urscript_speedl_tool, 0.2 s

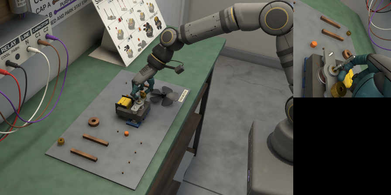R 7 676 831, 0 100 0, -91 0 -42, 11, tips 8 22 91, 22 55 92, 5 36 57. Base. Camera 1608, 2 63 77, 100 -3 0

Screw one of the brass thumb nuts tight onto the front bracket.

speedl(in_tool([0.000, 0.000, 0.000, 0.00, 0.00, 0.00]), a=5)
rq_move(238)
set_thumb([0.009, 0.013, -0.005])
set_index([-0.005, -0.015, -0.005])
set_middle([0.000, 0.000, 0.000])
set_base([0.000, 0.000, 0.00])
